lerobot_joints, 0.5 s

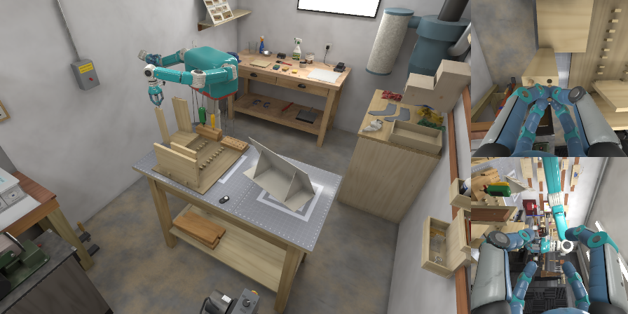R joints 25 61 -1 121 143 -56 -3, 351 -192 1409, 0 100 0, 71 0 71, 56, tips 0 -34 123, 35 0 123, 0 35 123, -35 0 123. L joints 95 34 -69 59 93 -104 17, 559 158 1285, -2 7 -100, -88 47 5, 1, tips 0 7 122, 6 0 122, 0 -8 123, -9 0 123. Torso joints 651. Base. Camera 1235 1665 2123, -52 -57 -63, -74 67 0
{"right_j1.pos": 25.2, "right_j2.pos": 61.4, "right_j3.pos": -0.5, "right_j4.pos": 121.2, "right_j5.pos": 143.2, "right_j6.pos": -56.2, "right_j7.pos": -3.0, "right_grip.pos": 44, "right_thumb_x.pos": 0.0, "right_thumb_y.pos": -34.4, "right_thumb_z.pos": 123.4, "right_index_x.pos": 34.9, "right_index_y.pos": 0.0, "right_index_z.pos": 123.3, "right_middle_x.pos": 0.0, "right_middle_y.pos": 34.7, "right_middle_z.pos": 122.8, "right_ring_x.pos": -34.5, "right_ring_y.pos": 0.0, "right_ring_z.pos": 123.2, "left_j1.pos": 95.2, "left_j2.pos": 33.7, "left_j3.pos": -68.5, "left_j4.pos": 59.4, "left_j5.pos": 93.1, "left_j6.pos": -104.0, "left_j7.pos": 17.1, "left_grip.pos": 1, "left_thumb_x.pos": 0.0, "left_thumb_y.pos": 6.7, "left_thumb_z.pos": 122.4, "left_index_x.pos": 6.5, "left_index_y.pos": 0.0, "left_index_z.pos": 122.2, "left_middle_x.pos": 0.0, "left_middle_y.pos": -8.2, "left_middle_z.pos": 123.2, "left_ring_x.pos": -8.6, "left_ring_y.pos": 0.0, "left_ring_z.pos": 122.6, "t1.pos": 651.4, "forward.pos": 0.0, "left.pos": 0.0, "turn_left.pos": 0.0}

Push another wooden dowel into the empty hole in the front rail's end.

{"right_j1.pos": 25.1, "right_j2.pos": 61.4, "right_j3.pos": -0.5, "right_j4.pos": 121.1, "right_j5.pos": 143.2, "right_j6.pos": -56.2, "right_j7.pos": -3.0, "right_grip.pos": 44, "right_thumb_x.pos": 0.0, "right_thumb_y.pos": -33.7, "right_thumb_z.pos": 123.4, "right_index_x.pos": 34.6, "right_index_y.pos": 0.0, "right_index_z.pos": 123.2, "right_middle_x.pos": 0.0, "right_middle_y.pos": 34.1, "right_middle_z.pos": 122.8, "right_ring_x.pos": -34.2, "right_ring_y.pos": 0.0, "right_ring_z.pos": 123.2, "left_j1.pos": 94.7, "left_j2.pos": 33.7, "left_j3.pos": -68.6, "left_j4.pos": 59.7, "left_j5.pos": 92.8, "left_j6.pos": -103.5, "left_j7.pos": 17.3, "left_grip.pos": 0, "left_thumb_x.pos": -1.0, "left_thumb_y.pos": -9.2, "left_thumb_z.pos": 111.5, "left_index_x.pos": -15.5, "left_index_y.pos": 0.0, "left_index_z.pos": 105.5, "left_middle_x.pos": -3.0, "left_middle_y.pos": 17.8, "left_middle_z.pos": 104.2, "left_ring_x.pos": 16.3, "left_ring_y.pos": 0.0, "left_ring_z.pos": 103.7, "t1.pos": 651.4, "forward.pos": 0.1, "left.pos": 0.0, "turn_left.pos": 0.0}
